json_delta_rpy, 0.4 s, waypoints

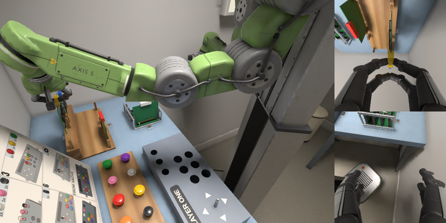R 237 -301 76, 44 37 -82, 69 -72 4, 126, tips 18 -74 147, 18 74 147, -18 74 147, -18 -74 147. L 663 161 241, 36 -53 -77, 84 55 1, 5, tips 18 11 144, 18 -10 144, -18 -4 141, -18 5 142. Base. Camera 266 609 551, 6 -80 -60, -99 -10 3

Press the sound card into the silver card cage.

{"right": {"position": {"x": -0.1, "y": 0.1, "z": 0.1}}, "left": {"position": {"x": -14.9, "y": -14.1, "z": 20.4}, "rotation": {"roll": -0.1, "pitch": 0.1, "yaw": 7.0}, "grip": 0.00, "thumb": {"thumb_x": 0.1, "thumb_y": -34.6, "thumb_z": -25.2}, "index": {"index_x": 0.0, "index_y": 47.0, "index_z": -41.0}, "middle": {"middle_x": 0.0, "middle_y": 39.8, "middle_z": -35.3}, "ring": {"ring_x": 0.0, "ring_y": -40.3, "ring_z": -36.4}}}
